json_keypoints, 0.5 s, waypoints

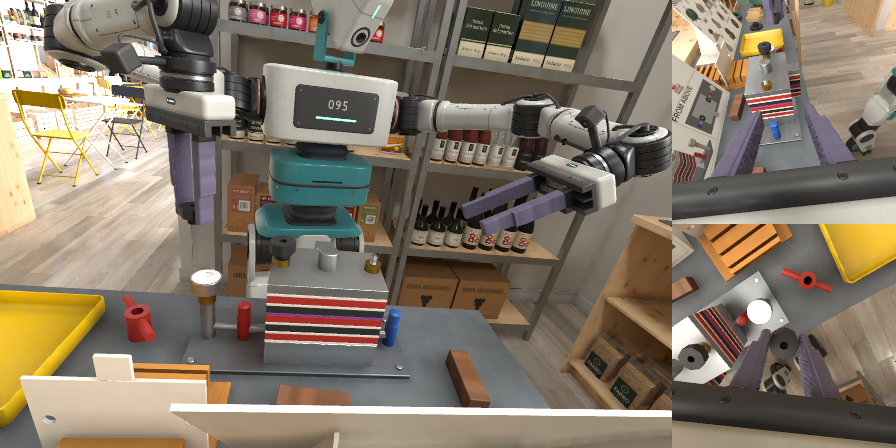R 461 -288 1064, 0 1 -100, -77 -64 -1, 37. L 544 140 1094, -16 -85 -50, -98 19 0, 56. Base. Camera 955 -232 1265, -87 29 -39, 26 96 12
{"right": {"points": [461.0, -289.0, 1183.6, 483.2, -269.9, 1063.9, 439.8, -306.3, 1063.4]}, "left": {"points": [563.2, 242.4, 1153.7, 506.6, 147.4, 1093.7, 581.2, 133.3, 1093.7]}, "base": [0.0, 0.0, 0.000]}

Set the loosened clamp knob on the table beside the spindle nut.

{"right": {"points": [451.2, -315.0, 1121.9, 461.4, -311.6, 1001.9, 442.1, -318.4, 1001.9]}, "left": {"points": [563.0, 242.5, 1154.0, 506.4, 147.6, 1093.8, 581.0, 133.4, 1093.9]}}
